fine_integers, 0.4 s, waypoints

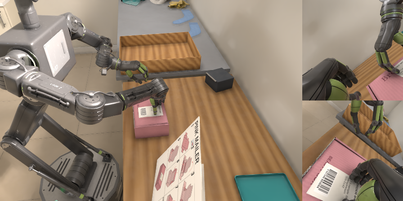R 499 34 868, 0 1 -100, -20 98 1, 44, tips 15 17 125, 21 76 125, 4 76 125, -13 77 122, -27 79 109. L 416 168 931, 56 2 -83, -82 -6 -56, 17, tips 15 -31 124, 21 -62 125, 3 -62 125, -13 -63 121, -27 -65 109. Base. Camera 661 -858 1639, -15 77 -62, 98 17 -3
49860,3392,86816,-3210,31209,146,4436,1508,1658,12509,2104,7564,12482,415,7624,12532,-1255,7677,12163,-2711,7868,10934,41604,16753,93051,-19414,18174,-5828,1667,1520,-3073,12425,2118,-6245,12522,348,-6235,12493,-1282,-6313,12128,-2722,-6492,10899,0,0,0

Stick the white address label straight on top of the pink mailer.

49740,3265,85753,-3273,31265,372,4182,1365,1983,12465,2104,7571,12480,417,7709,12489,-1252,7689,12164,-2717,7882,10934,44908,24804,94644,-19346,20661,-5567,1606,1488,-3097,12410,2124,-6267,12528,348,-6310,12501,-1284,-6341,12137,-2725,-6457,10889,-16,2,3
